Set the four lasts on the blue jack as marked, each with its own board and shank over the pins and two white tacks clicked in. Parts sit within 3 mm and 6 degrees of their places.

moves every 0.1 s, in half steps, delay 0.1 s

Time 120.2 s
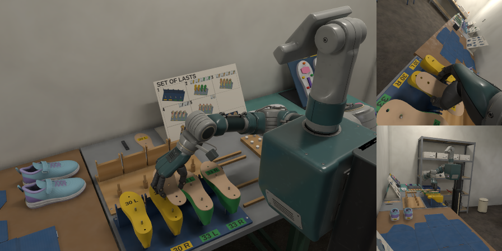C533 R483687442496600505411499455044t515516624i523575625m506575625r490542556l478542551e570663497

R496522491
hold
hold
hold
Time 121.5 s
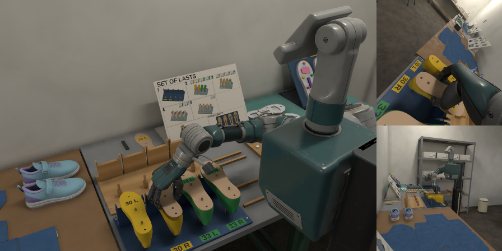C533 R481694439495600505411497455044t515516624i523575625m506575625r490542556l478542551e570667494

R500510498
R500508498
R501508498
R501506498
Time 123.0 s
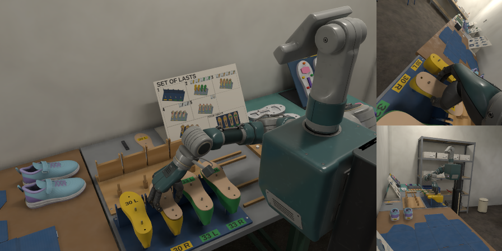C533 R481696439495600505411497455046t515515624i524576625m506576625r490542556l478542551e571669494

Rt500498500i500502500m500502500
Rt500497500i500504500m500504500
Rt500498500i500503500m500503500
Rm500502500r500500503l500498504
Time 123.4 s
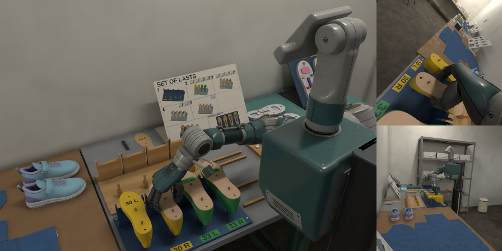C533 R481696439495600505411497455052t515513624i524579625m506580625r490542556l478542551e571669494

Ri500501500m500501500r500499504l500499503
R499498496r500498507l501498506
R499482496l501499504
R500464498r500499505l500500503
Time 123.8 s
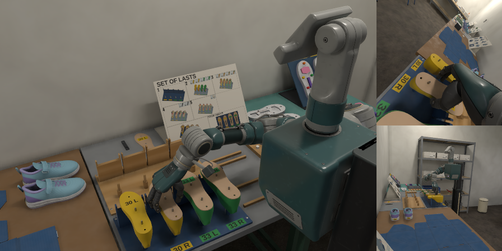C533 R481696439495600505411498455054t515512624i524581625m506581625r490540562l478539556e571669494

R500458498r500500502l500500502
R500462498r500500502
R500476498
Rl501500501
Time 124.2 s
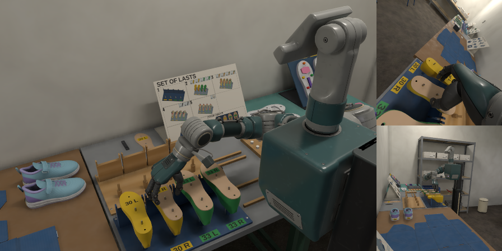C533 R481688439495600505411497455054t515512624i524581625m506581625r490540566l478539559e569665495

hold
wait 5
B502500503
B509500511
B520500525
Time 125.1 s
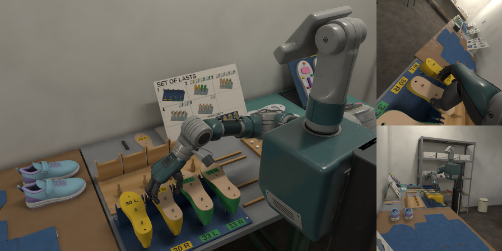C533 R481687439495600505411497454054t515512624i524581625m506581625r490540566l479539559e568664495

B531500538
B540501548
B545501554
B547502558
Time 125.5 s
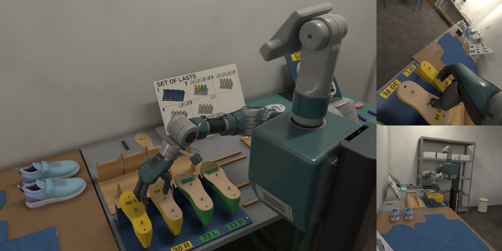C533 R470687439494600504416497445054t515512624i524581625m506581625r490540566l479539559e550664504

B546502557
B542501553
B536501545
B528501535
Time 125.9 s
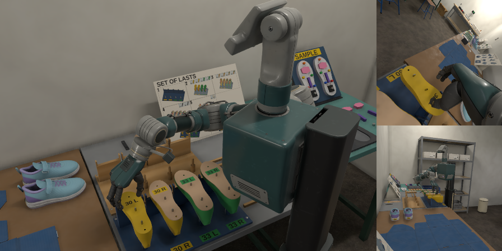C533 R451688436494600503427498432054t515512624i524581625m506581625r490540566l479539559e520664513

B518500522
B507500509
hold
hold
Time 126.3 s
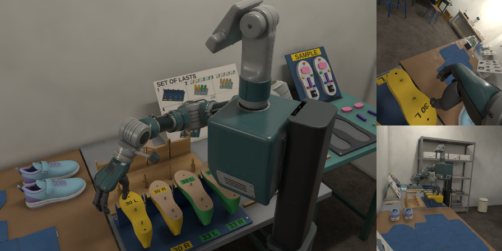C533 R443688433494600503432498426054t515512624i524581625m506581625r490540566l479539559e506664515

hold
hold
R498502500
hold
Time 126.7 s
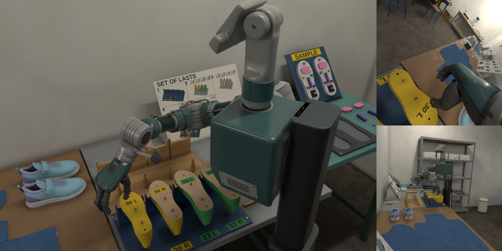C533 R444687433494600503432498427054t515512624i524581625m506581625r490540566l479539559e507664515

hold
R502490514500508500500t500503500i500497500m500497500
R503482534500516500500t500509500i500492500m500491500
R503484559500524500500t500512500i500488500m500488500
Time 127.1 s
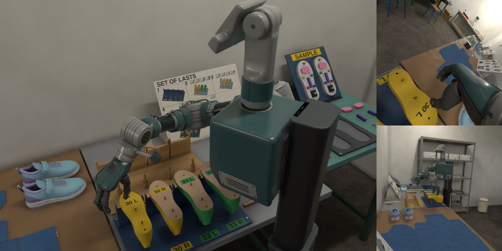C533 R444687434494600503430497428053t515512624i524580625m506581625r490540566l479539559e507664516

R503488576500532500500t500511500i500488500m500488500
R504494581498536500500t500510500i500489500m500489500
R504496581498536500500t500508500i500495500m500494500
R503500582500536498500t500503500i500496500m500497500
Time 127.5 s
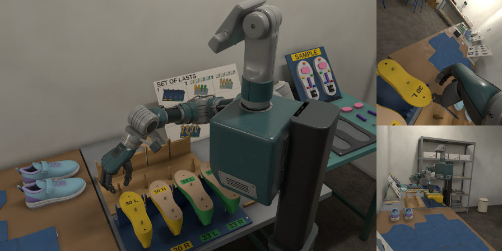C533 R444684450494600503416497445025t515526624i524566625m506566626r490540566l479539559e515664524

R502500580500534500500i499500500
R502502580500534500500t501503499i500497500m500497499r500500499
R504504581500536500500t500502500i500499500m500499500r501500500
R504506581500536500500t500503499m500498499r500500499
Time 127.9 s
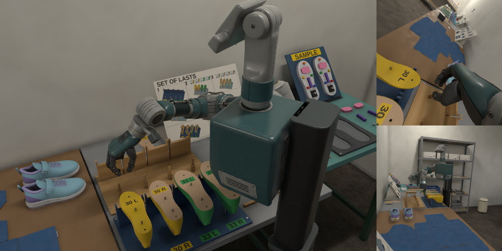C533 R445684468495600503405496470018t515530624i523563625m506562625r490540566l479539559e525664531

R502506580500536500500t500500501m500501500r500500501
R502506580500536500500
R503508582500536500500
R504508581500536500500
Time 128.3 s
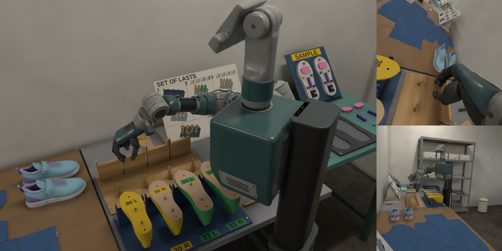C533 R446686487496600503400496497016t515531625i524562625m506562625r490540566l479539559e534664535

R504510581500534500500
R502512580500534500500r500500499e530494513
R503512582500536502500e528494511
R502512580502536501500e523498509
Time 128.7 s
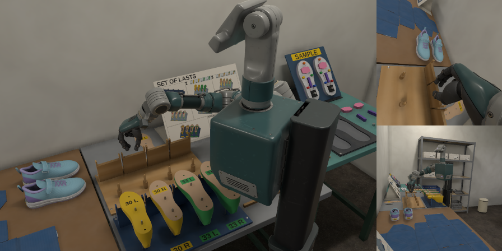C533 R446688505497600503403496523016t515531625i524562625m506562625r490540566l479539560e541664538

R504514580500536500500
R504516581500536500500
R504518581500536502500
R502520580500536502500
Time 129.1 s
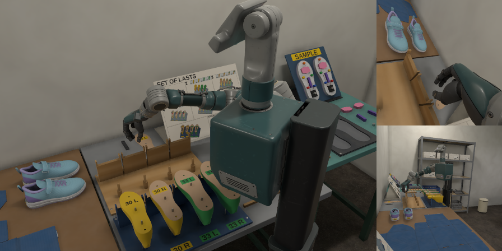C533 R447691524497600503413496549016t515531625i524562625m506562625r490540566l479539559e546664540

R503522582502534501500
R504526581502534500500
R504530581500536500500
R504536580500536502500e495502497
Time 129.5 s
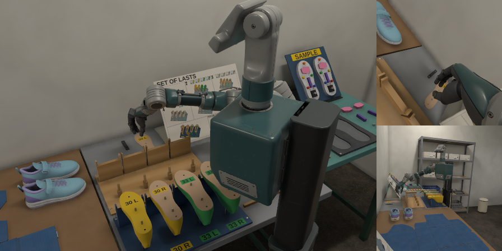C533 R448697543498600504429496570016t515531625i524562625m506562625r490540566l479539559e547665539

R503544578502534501500
R502552572502532501500
R503560559500528502500
R501554537500516502500
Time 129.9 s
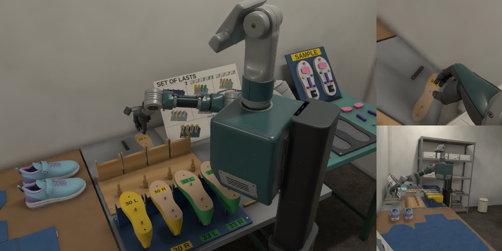C533 R448707560498600504449496586016t515531625i524562625m506562625r490540566l479539559e546667538

R502540514502506501500
R500520500
hold
hold
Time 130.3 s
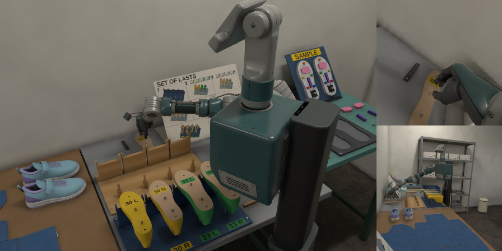C533 R448716566498600504456495590016t515531625i524562625m506562625r490540566l479539559e545670536

hold
hold
hold
R501496498
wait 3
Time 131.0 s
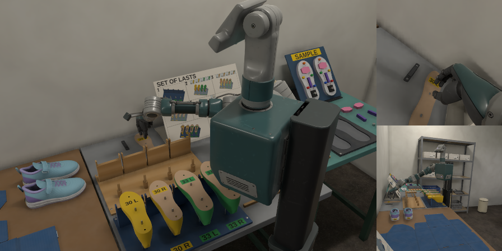C533 R448716566498600505456495590016t515531625i524562625m506562625r490540566l479539559e545669536

R503514497500502500500
R503530497
R503534495
R503530497
